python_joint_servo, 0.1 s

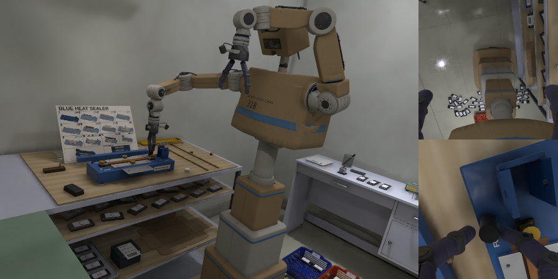R joints 75 58 -94 76 -71 -4 29, 381 -474 108, 0 0 -100, 19 98 1, 28, tips 0 -23 146, 0 22 146. L joints 162 -8 -137 84 -27 76 -73, 341 58 526, 0 0 -100, 0 -100 0, 126, tips 0 75 146, 0 -74 147. Torso joints 655. Base. Camera 1066 882 600, -60 -76 -25, -80 58 15
right.servo_j([1.309, 1.014, -1.641, 1.333, -1.245, -0.065, 0.503])
right.gripper.move(0.028)
right.move_thumb(0.000, -0.023, 0.146)
right.move_index(0.000, 0.022, 0.146)
left.servo_j([2.836, -0.142, -2.388, 1.467, -0.472, 1.327, -1.273])
left.gripper.move(0.126)
left.move_thumb(0.000, 0.075, 0.146)
left.move_index(0.000, -0.074, 0.147)
torso.move(0.655)
base.move(0.000, 0.000, 0.000)

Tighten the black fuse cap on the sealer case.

right.servo_j([1.338, 1.014, -1.694, 1.346, -1.221, -0.054, 0.118])
right.gripper.move(0.029)
right.move_index(0.000, 0.023, 0.147)
